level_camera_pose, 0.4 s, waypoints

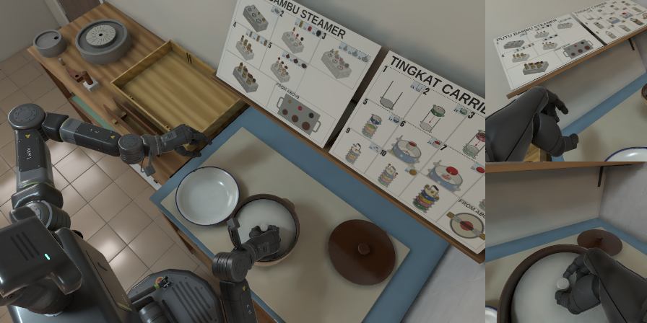R 28 996 315, -6 78 62, 100 0 10, 14, tips 16 27 124, 15 68 125, 7 45 63, -10 43 56, -22 41 51. L -162 915 558, 63 77 9, -67 60 -43, 25, tips 15 -19 124, 15 -74 125, 7 -44 75, -10 -40 66, -21 -39 59. Base. Camera 1140, -3 87 48, 100 4 0
R507749329494578562600500510014t500500500i500500500m500500500r500500500l500500500 L460729390563577509433560457025t500500500i500500500m500500500r500500500l500500500 B500500500

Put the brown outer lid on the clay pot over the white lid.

R507748328494578562600500510021t500494500i500505500m500498509r500497507l500498505 L460729390563577510433560457025l500500499
